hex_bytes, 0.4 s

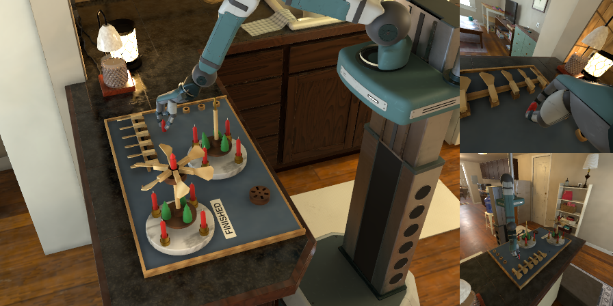R -230 1049 1388, -20 94 -27, -80 0 60, 3, tips 16 34 124, 16 58 126, 7 45 62. Base. Camera 2008, -1 65 76, 100 1 0

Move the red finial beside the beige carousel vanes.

7D78148587D07E47CAFFF800800800800800800800800800800800800
